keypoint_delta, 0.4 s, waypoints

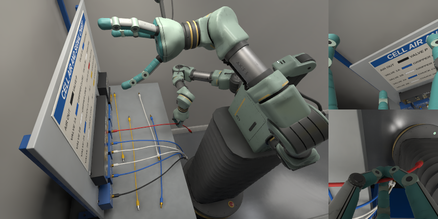R 155 840 647, -3 100 4, 94 4 -33, 0, tips 0 -4 148, 4 5 148, -5 4 148. L -89 196 352, -96 17 -20, -20 0 98, 142, tips 0 82 147, 71 -41 147, -71 -41 147. Base. Camera 1732, 6 74 67, 100 -8 0

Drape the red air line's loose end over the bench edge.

R499518504454501501554500466t500469499i525512498m472516498 L500499500500502501500502501 B500500500
